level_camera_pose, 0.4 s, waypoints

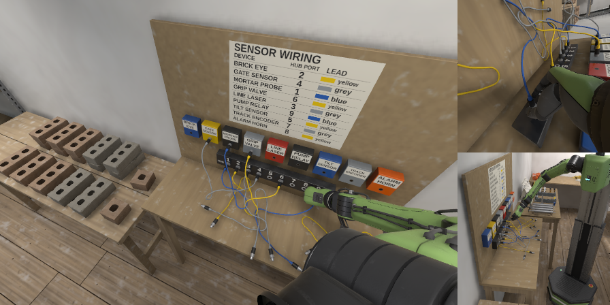R 353 736 464, 44 70 56, -89 25 39, 14, tips 14 26 124, 15 68 126, 7 42 71, -10 40 65. Base. Head -34 46. Camera 1675, 0 72 70, 100 0 0
R588684366544570556411525539014t500500500i500500500m500500500r500500500 B500500500 E500500

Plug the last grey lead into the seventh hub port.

R581680358552573544418529549014t499500500i500499500m500501503r500501501
